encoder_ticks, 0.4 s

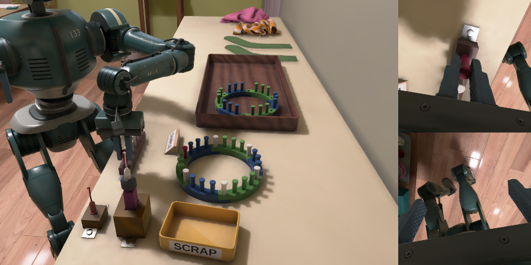R joints 120 66 -81 127 -57 110 -96, 294 -252 227, 0 0 -100, -28 -96 0, 110. L joints 87 13 -83 86 87 -95 29, 466 1 55, 0 0 -100, -69 -73 1, 14. Torso joints 331. Base. Camera 1136 -317 554, -65 56 -52, 65 76 0
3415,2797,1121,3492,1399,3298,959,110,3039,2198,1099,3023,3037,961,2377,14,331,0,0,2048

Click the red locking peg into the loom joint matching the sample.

3414,2796,1120,3494,1399,3297,960,110,3093,2230,1145,3035,3088,900,2408,0,331,0,0,2048
